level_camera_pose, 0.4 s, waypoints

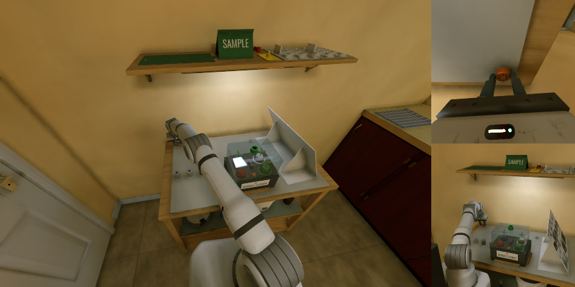R -273 715 787, -10 94 34, -95 0 -30, 33. Base. Camera 750, 0 68 74, 100 0 0
R432679447490594534405500470033 B500500500

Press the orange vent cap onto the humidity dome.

R432676447490594534405500470023
